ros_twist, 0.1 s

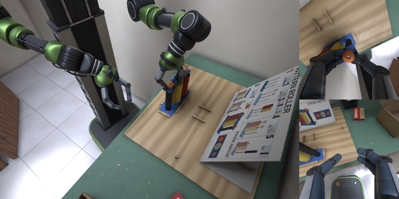R 358 -101 170, 71 0 -70, 0 -100 0, 38, tips 0 -28 146, 12 27 147, -12 27 146. L 427 86 187, 0 0 -100, -38 -93 0, 23, tips 0 21 144, 12 -20 146, -12 -19 145. Base. Camera 737 -283 687, -48 40 -78, 67 74 -4

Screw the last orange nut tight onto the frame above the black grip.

right_twist: {linear: {x: 0.000, y: 0.000, z: 0.000}, angular: {x: 0.00, y: 0.00, z: 0.00}}
right_gripper: {position: 0.038}
right_thumb: {thumb_x: 0.000, thumb_y: 0.000, thumb_z: 0.000}
right_index: {index_x: 0.000, index_y: 0.000, index_z: 0.000}
right_middle: {middle_x: 0.000, middle_y: 0.000, middle_z: 0.000}
left_twist: {linear: {x: 0.000, y: 0.000, z: 0.000}, angular: {x: -0.01, y: 0.01, z: 1.84}}
left_gripper: {position: 0.027}
left_thumb: {thumb_x: 0.000, thumb_y: 0.000, thumb_z: 0.000}
left_index: {index_x: 0.000, index_y: 0.000, index_z: 0.000}
left_middle: {middle_x: 0.000, middle_y: 0.000, middle_z: 0.000}
cmd_vel: {linear: {x: 0.000, y: 0.000}, angular: {z: 0.00}}
